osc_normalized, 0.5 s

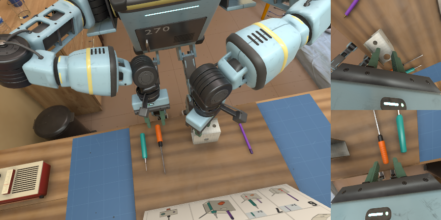R 426 -116 63, 26 0 -97, 0 -100 0, 39. L 501 25 113, 0 -1 -100, 63 -78 0, 33. Base. Camera 757 -80 665, -53 0 -85, 16 98 -9

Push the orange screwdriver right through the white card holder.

[0.004, 0.007, -0.134, 0.000, 0.000, 0.000, 0.52, 0.000, 0.000, 0.000, 0.000, 0.000, 0.000, 0.41, 0.000, 0.000, 0.000]
